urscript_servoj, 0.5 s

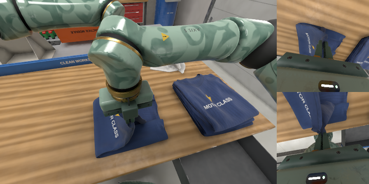R joints 107 5 -84 114 -116 114 54, 313 36 1040, -1 -1 -100, 31 -95 1, 3. L joints 116 22 -105 83 -104 101 43, 540 104 1037, 0 -1 -100, 30 -95 1, 7. Torso joints 302. Base. Head 3 49. Camera 160 2 1334, 66 3 -75, 5 -100 0
servoj([1.8735, 0.0899, -1.4686, 1.9905, -2.0217, 1.9822, 0.9504]) # right
rq_move(247) # right
servoj([2.0319, 0.3919, -1.8292, 1.4488, -1.8137, 1.7680, 0.7588]) # left
rq_move(238) # left
set_torso([0.302])
set_base([0.000, 0.000, 0.0000])
set_head([0.0490, 0.8502])

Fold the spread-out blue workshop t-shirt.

servoj([1.8762, 0.0830, -1.4697, 1.9836, -2.0204, 1.9844, 0.9484]) # right
rq_move(253) # right
servoj([2.0316, 0.3978, -1.8287, 1.4527, -1.8139, 1.7658, 0.7587]) # left
rq_move(237) # left
set_base([0.016, -0.046, 0.0017])
